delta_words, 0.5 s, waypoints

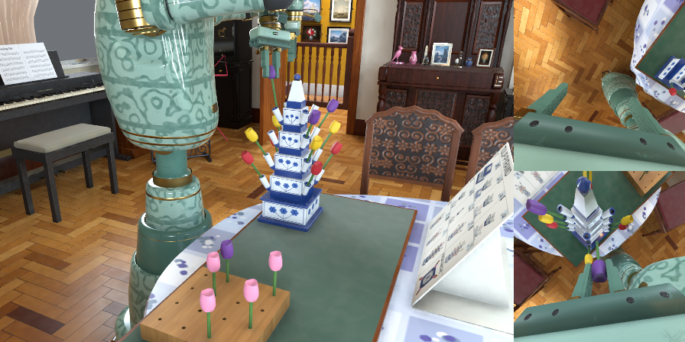R 41 162 1240, 2 95 -31, -83 -15 -54, 24. L 126 146 1588, 0 100 0, -15 0 -99, 110. Base. Camera 568, 0 34 94, 100 -1 0

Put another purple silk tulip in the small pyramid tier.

R right 20 down 31 away 13 tipaway 0 close 4 L near 1 B500500500
